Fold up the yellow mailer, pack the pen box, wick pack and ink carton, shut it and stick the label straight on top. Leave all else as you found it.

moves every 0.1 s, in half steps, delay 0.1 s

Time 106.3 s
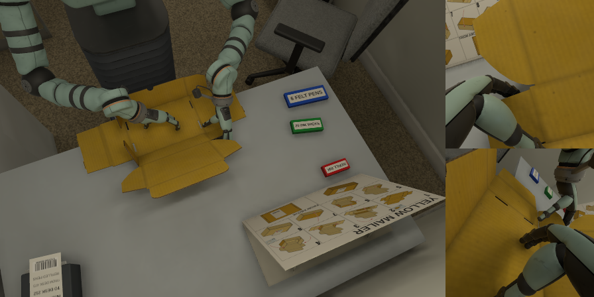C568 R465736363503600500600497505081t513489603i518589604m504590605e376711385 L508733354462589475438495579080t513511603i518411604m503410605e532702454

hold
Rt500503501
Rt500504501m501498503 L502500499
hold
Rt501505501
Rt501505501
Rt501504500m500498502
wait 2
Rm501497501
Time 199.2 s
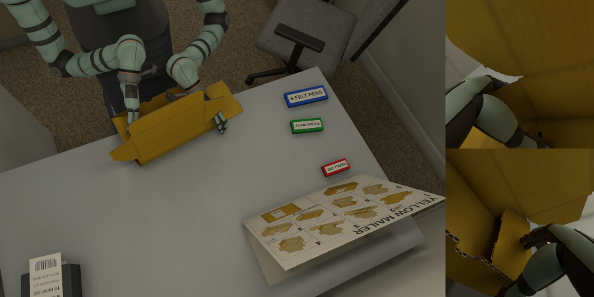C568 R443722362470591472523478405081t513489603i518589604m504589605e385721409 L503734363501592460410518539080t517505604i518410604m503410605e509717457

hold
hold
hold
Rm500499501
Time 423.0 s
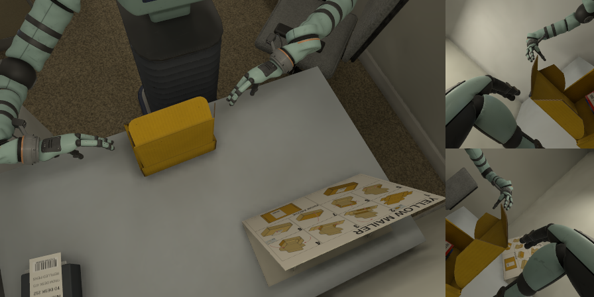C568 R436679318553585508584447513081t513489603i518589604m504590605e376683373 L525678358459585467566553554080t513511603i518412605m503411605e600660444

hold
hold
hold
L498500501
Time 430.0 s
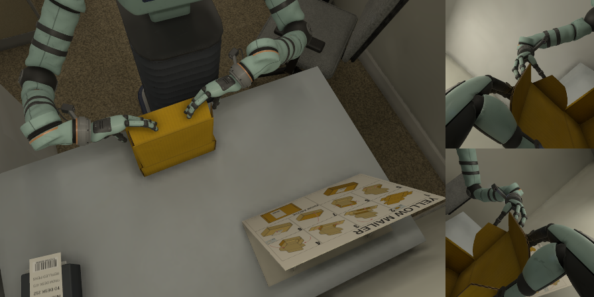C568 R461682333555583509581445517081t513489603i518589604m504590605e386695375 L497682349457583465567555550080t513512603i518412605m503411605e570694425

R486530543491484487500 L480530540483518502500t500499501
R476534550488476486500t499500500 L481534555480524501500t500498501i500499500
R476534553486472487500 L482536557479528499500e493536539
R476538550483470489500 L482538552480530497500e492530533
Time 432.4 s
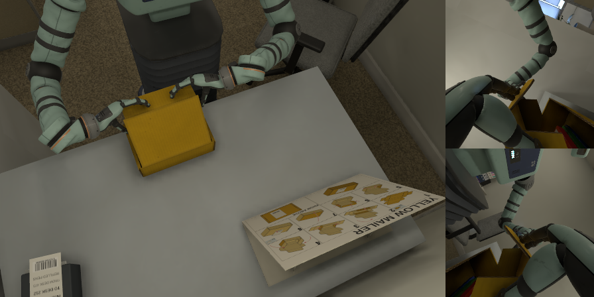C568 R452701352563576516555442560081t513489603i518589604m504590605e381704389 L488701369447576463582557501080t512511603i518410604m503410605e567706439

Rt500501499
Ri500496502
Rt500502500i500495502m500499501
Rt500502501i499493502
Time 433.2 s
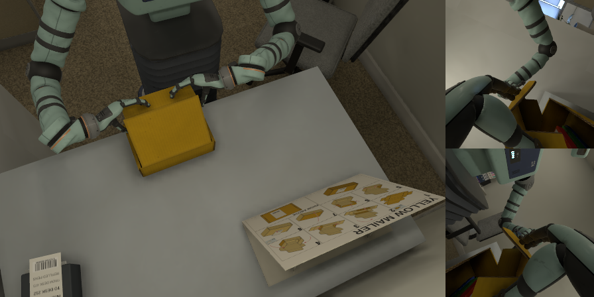C568 R452701352563576516555442560081t513491603i517586605m504589606e381704389 L488701369447576463582557501080t512511603i518410604m503410605e567706439

Rt500503501m500501500
Rt500504501i500492502
hold
Ri500492501
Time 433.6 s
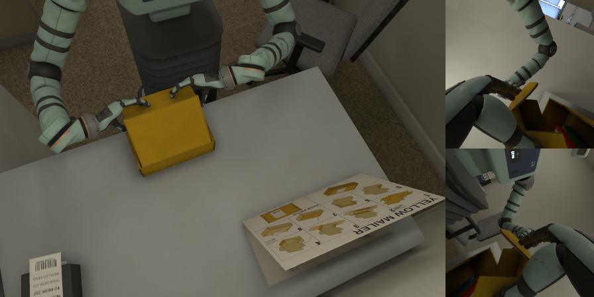C568 R452701352563576516555442560081t513493604i518584606m504590606e381704389 L488701369447576463582557501080t512511603i518410604m503410605e567706439

Rt501501499
hold
hold
Rt500501501i499493502
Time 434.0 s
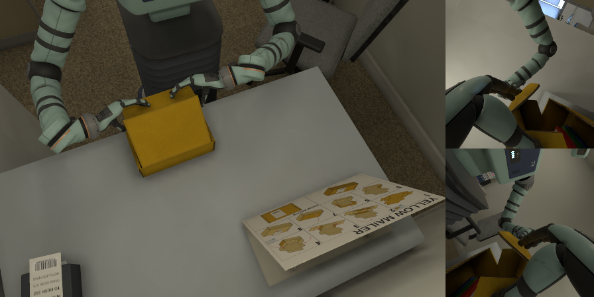C568 R452701352563576516555442560079t514494603i518582606m504590606e381704389 L488701369447576463582557501080t512511603i518410604m503410605e567706439

Rt500501501i499492502
Ri499493501
hold
Ri500496500
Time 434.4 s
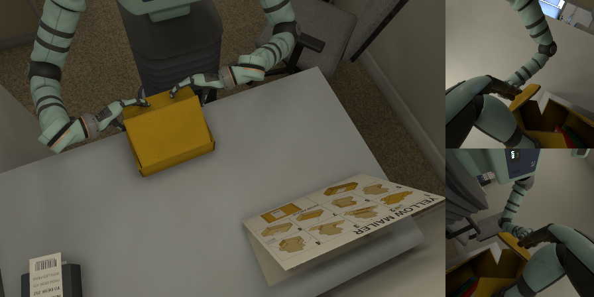C568 R452701352563576516555442560079t514494604i517580606m504590606e381704389 L488701369447576463582557501080t512511603i518410604m503410605e567706439

Rt499501500
Ri500495501
Rt499500499i500494501
hold
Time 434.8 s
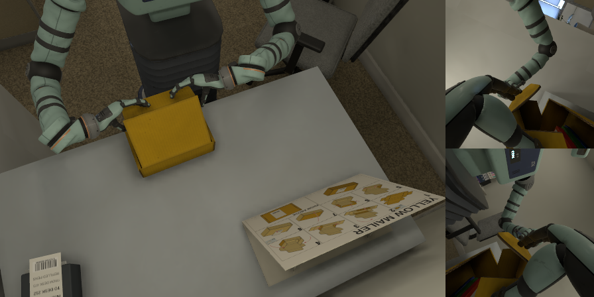C568 R452701352563576516555442560078t513494603i517581606m504590606e381704389 L488701369447576463582557501080t512511603i518410604m503410605e567706439

Rt500501500
Rt500499501
Rt500498501
Rt500498500
Rt500497499
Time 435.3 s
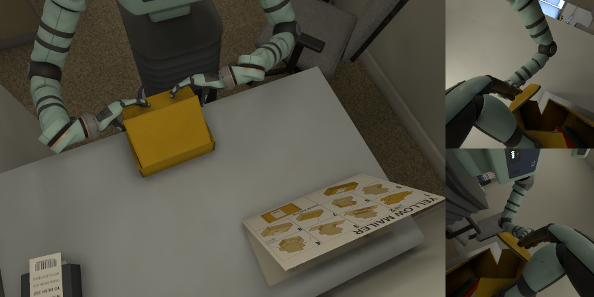C568 R452701352563576516555442560080t513492604i517580606m504590606e381704389 L488701369447576463582557501080t512511603i518410604m503410605e567706439

hold
hold
Rt499499500
hold
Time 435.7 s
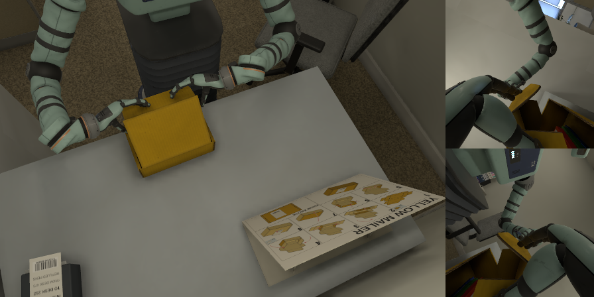C568 R452701352563576516555442560081t513490603i517580606m504590606e381704389 L488701369447576463582557501080t512511603i518410604m503410605e567706439

Ri500494501
hold
hold
Ri500495501
hold
hold
Ri500496500
Ri500497500
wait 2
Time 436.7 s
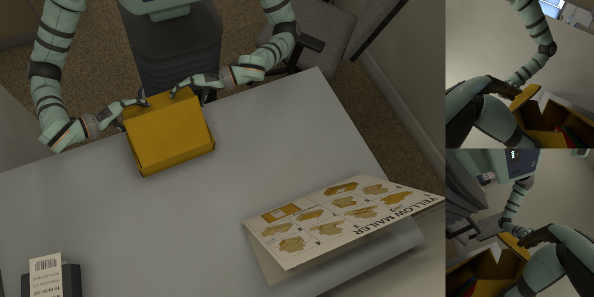C568 R452701352563576516555442560081t513489603i518580606m504590606e381704389 L488701369447576463582557501080t512511603i518410604m503410605e567706439

hold
Ri500496501
hold
Ri500495501
Ri499494501
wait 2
Ri500495501
Ri500496501
hold
Ri500496500
Ri500497500
hold
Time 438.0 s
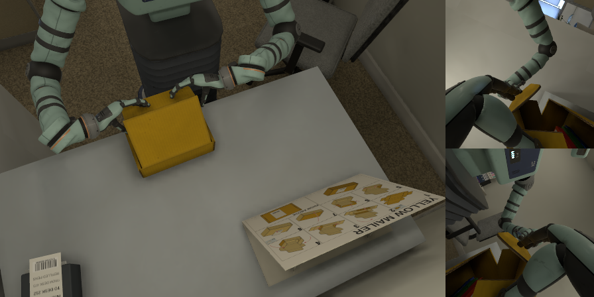C568 R452701352563576516555442560081t512489603i517581606m504590606e381704389 L488701369447576463582557501080t512511603i518410604m503410605e567706439

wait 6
Ri500496501
hold
R499496503
R492490502501502502500
R485480501503504501500
R480468497504508500500
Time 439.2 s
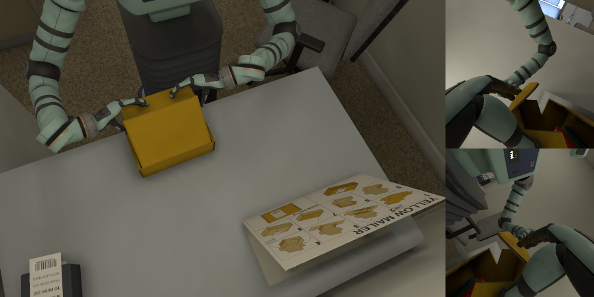C568 R451699352562577516556442559081t512489603i517579607m504590606e380703389 L488701369447576463582558501080t512511603i518410604m503410605e567706439

R479458490507514501500i500498500
R492452475513520503500i500508498e495486487
R508448462516526505500i500511497e507486474
R517456462519526511500i500510498e506484472 Li500501500
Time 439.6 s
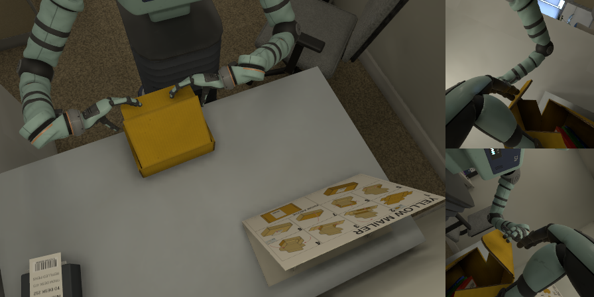C568 R449690346563577513565439544081t512489603i517584605m504590606e378699386 L488701369447576463582558501080t512511603i518410604m503410605e567706439

R519470468520524512500
R519486481522520516500
R520498492525518519500
R521502494525516519500
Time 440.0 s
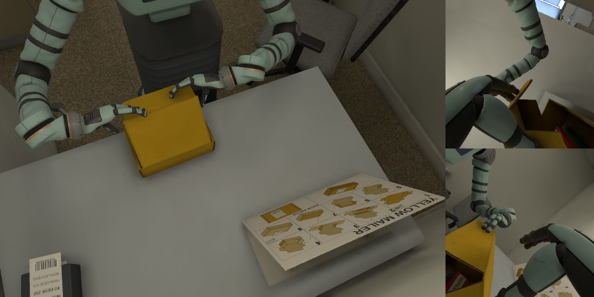C568 R453687341555582518579442522081t512489603i517589604m504590606e378695381 L488701369447576463582558501080t512511603i518410604m503410605e567707439

R521504494525514519500 L502498504
R520506494525514519500 Li501502501
R520506494525516519500
R522504495525516519500
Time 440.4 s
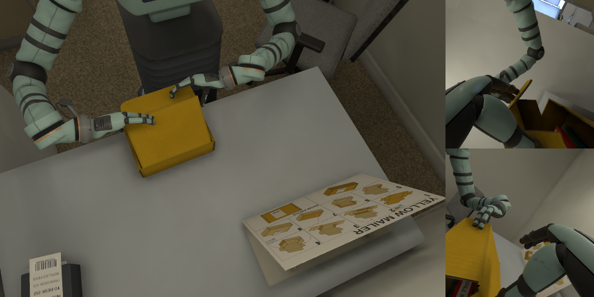C568 R457689340545584529588452503081t512489603i517589604m504590606e378691378 L488701369447576463582558501080t512511603i518410604m503410605e567707439

R522504495525516519500 Li500502500m500501500
R521504494526514520500 Li500502500
R520506494526514520500 Li500503500
R520506494525516519500 Li500504501
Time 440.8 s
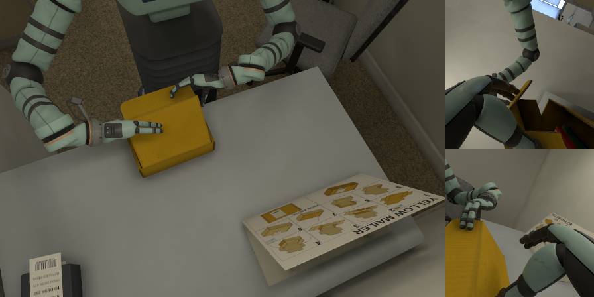C568 R461690339536583542593468484081t512489603i517589604m504590606e379686373 L488701369447576463582558501080t512511603i518411604m503410605e567707439

R521504494525516519500 Li500506502
R521504494525514519500 Li500507502
R521506494525514519500 Li500509502
R520506494525516519500 Li499510503
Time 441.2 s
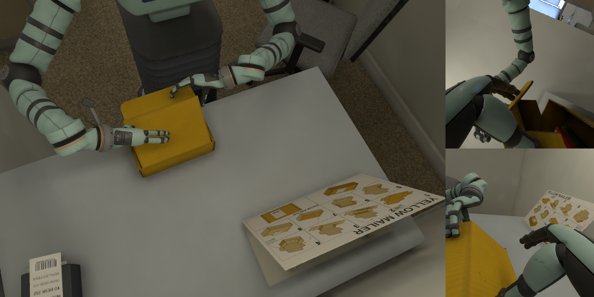C568 R465692337529579555594487469081t512489603i517589604m504590606e381682369 L488701369447576463582558501080t512511603i518414604m503411605e567707439

R520506494525516519500e519488481 Li499511503
R520506494526514520500
R521506494524514521500 Li500507501
R521506494523514519500 Li500504500
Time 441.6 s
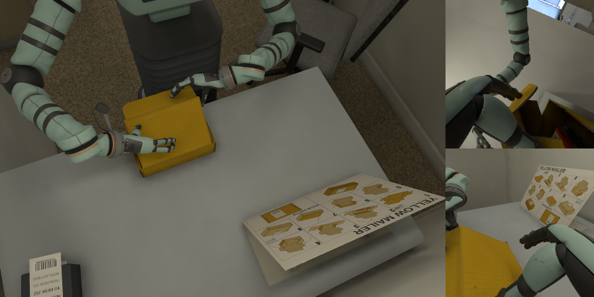C568 R470694336524571567590509458081t512489603i517589604m504590606e385678364 L488701369447576463582558501080t512511603i517420607m503411605e567707439

R520506494525516519500 Li500503500
R520506494525516519500
R520508494525514519500 Li500504501
R520508494525514519500
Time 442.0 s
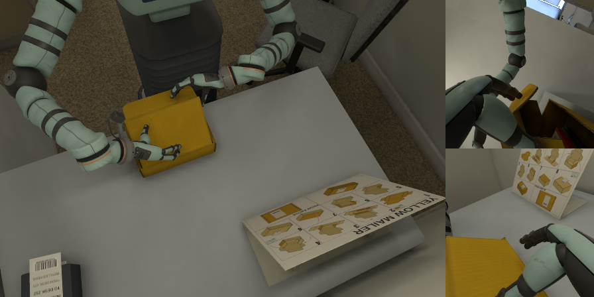C568 R474696334523560577582531452081t512489603i517589604m504590606e391674360 L488701369447576463582557501080t512511603i517420606m503411605e567707439

R520508494526516520500
R518506495526516520500 Li500502500
R518506495523514519500
R520506494523514519500
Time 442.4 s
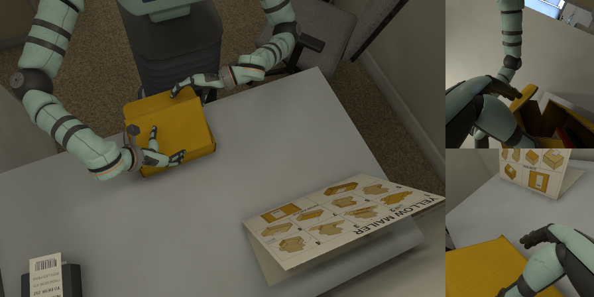C568 R478698333524547585570552452081t512489603i517589604m504590606e396671357 L488701369447576463582558501080t512511603i518420606m503411605e567707439

R520508494525514519500
R519508497525514519500 Li500503501
R517508498523514519500 Li499504501
R515520499520514517500 Li499503501
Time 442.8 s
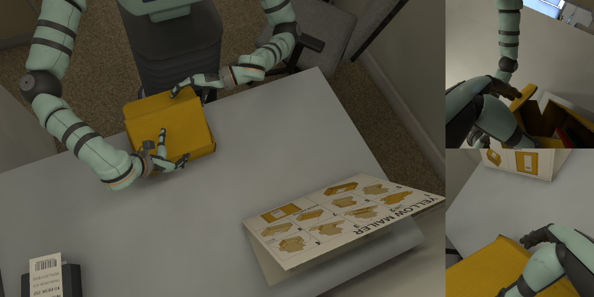C568 R482700332527533590556571457081t512489603i517589604m504590606e403669354 L488701369447576463582558501080t512511603i517419606m503411605e567707439

R510536502515510512500 Li500502500
R503556505510506506500
R499570507 Li500501500
R499548507 Li500502500
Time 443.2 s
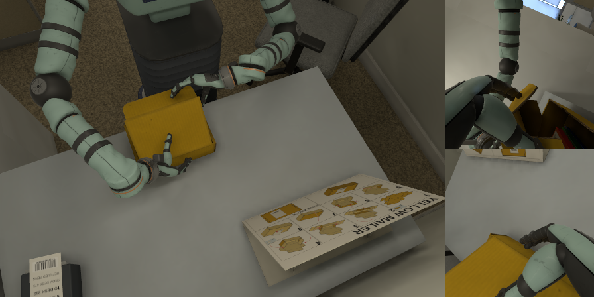C568 R483712332530527591550577461081t512489603i517589604m504590606e407674355 L488701369447576463582558501080t512511603i517419606m503411605e567707439

R498516505
hold
Li500504501
hold
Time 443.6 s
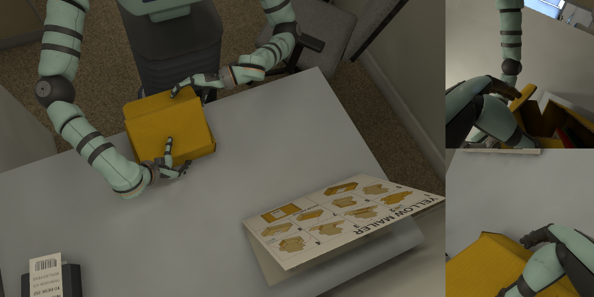C568 R483714332530528591550577460081t512489603i517589604m504590606e407675356 L488701369447576463582558501080t512511603i517419606m503411605e567707439

Li500505501
Li500504501
R499494503 Li500503501
hold
Li500502500
hold
Li501501500
R499502507 L500498500
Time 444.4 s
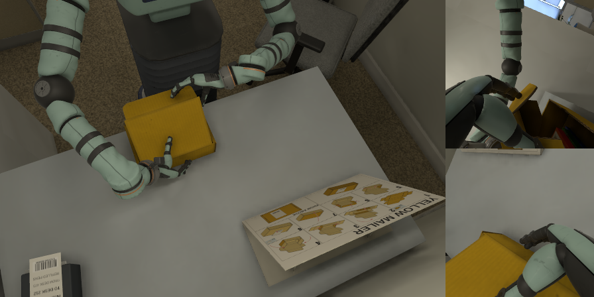C568 R483714332530528591550577460081t512489603i517589604m504590606e407675356 L488701369447576463582558501080t512511603i517419606m503411605e567707439

R496510518497502499500 L501496497i500502500
R493512522496504497500 L501494497502502499500
R494506514494500496500 L500494496
R497500508494496496500 L500496496500500500500i500504501
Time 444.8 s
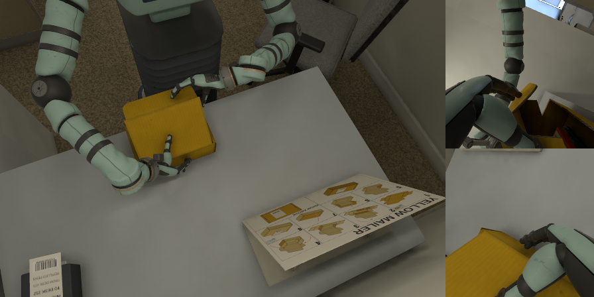C568 R482717335532529590550576458081t513489603i517589604m504590606e403677357 L488700368447577465582557501080t513511603i518419606m503411605e567706438

R499500507494496496500 L502496495501500502500i499505501
R500500509494498496500 L501494502500500500500t500499500
L498490517499502498500
R500498504497500499500 L496488527500496491500
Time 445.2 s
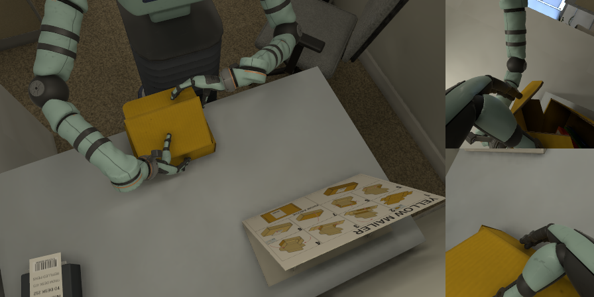C568 R482717336530532590553573456081t514488603i517589604m504590606e402678358 L488700367446577465582558501080t513511603i518421606m503411605e567705437

Rt498502501 L492488524502484483500i500502501
L490488521507476478500i501495499
Rt497502501 L489488519509474478500i501489498e504484482
L489488517508474476500i501489497e494488476
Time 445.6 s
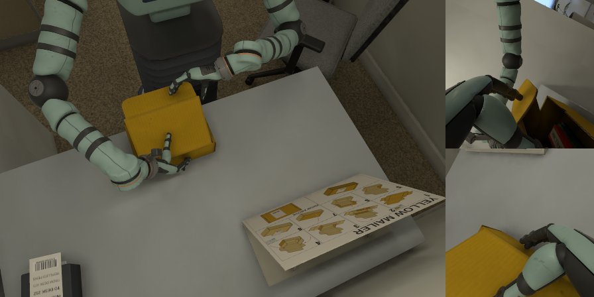C568 R482717336530533590553572456081t514489603i517589604m504590606e402678358 L487698372462584462588546513080t513510603i517421606m503411605e571702436

Rt497502500 L489490517508472476500
L489490519508472476500
Rt497503500 L489488519508474476500
L489488517508474476500
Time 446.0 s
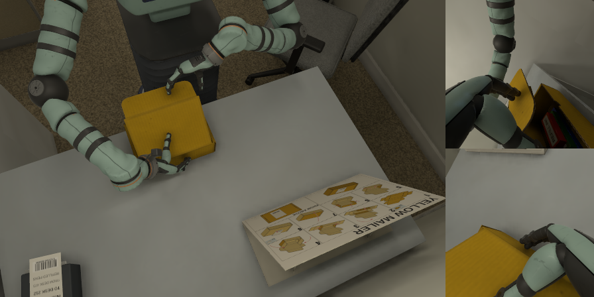C568 R482717336530533590553573456081t514488603i517589604m504590606e402678358 L485697376486591462590528534080t513510603i518415605m503411605e568698427

L487488518508472476500
Rt496503500 L479492511506476481500
Rt496504500 L460498496e449490459
Rt496504501 L457500491501496497500e455502474
